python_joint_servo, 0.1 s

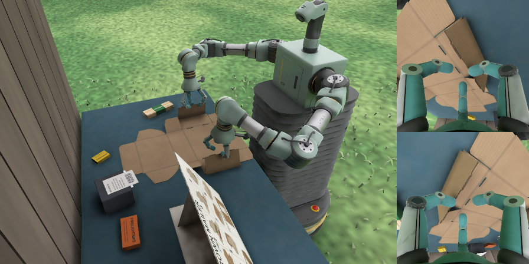R joints 86 40 -76 96 -121 111 110, 522 -169 84, 0 21 -98, -1 98 21, 36, tips 0 -23 131, 24 14 132, -24 14 133. L joints 75 39 -59 97 -138 128 99, 521 189 80, 0 -21 -98, 0 98 -21, 35, tips 0 20 129, 24 -14 132, -24 -14 132. Torso joints 251. Base. Camera 865 1004 853, -24 -76 -61, -95 32 -3
right.servo_j([1.505, 0.692, -1.334, 1.680, -2.119, 1.943, 1.921])
right.gripper.move(0.036)
right.move_thumb(0.000, -0.023, 0.131)
right.move_index(0.024, 0.014, 0.132)
right.move_middle(-0.024, 0.014, 0.133)
left.servo_j([1.314, 0.681, -1.037, 1.687, -2.413, 2.232, 1.732])
left.gripper.move(0.035)
left.move_thumb(0.000, 0.020, 0.129)
left.move_index(0.024, -0.014, 0.132)
left.move_middle(-0.024, -0.014, 0.132)
torso.move(0.251)
base.move(0.000, 0.000, 0.000)

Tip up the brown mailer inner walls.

right.servo_j([1.528, 0.775, -1.349, 1.629, -2.090, 1.954, 1.789])
right.gripper.move(0.040)
right.move_thumb(0.000, -0.027, 0.134)
right.move_middle(-0.025, 0.014, 0.132)
left.servo_j([1.337, 0.765, -1.047, 1.629, -2.373, 2.223, 1.616])
left.gripper.move(0.040)
left.move_thumb(0.000, 0.028, 0.134)
left.move_index(0.025, -0.014, 0.132)
left.move_middle(-0.025, -0.014, 0.132)
